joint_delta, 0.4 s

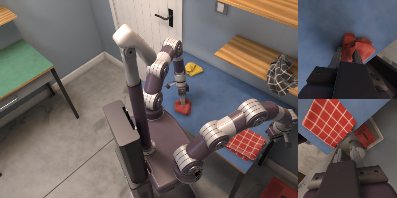R joints 5 42 13 77 7 47 -89, 544 -208 902, 2 9 -100, 98 -18 0, 30. L joints 36 35 38 93 25 34 -83, 326 317 783, -9 -36 -93, -39 -84 36, 37. Torso joints 678. Base. Camera -210 -591 2066, 21 62 -76, 90 -42 -9

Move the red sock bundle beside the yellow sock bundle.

L512530489474503552491494 B500500500
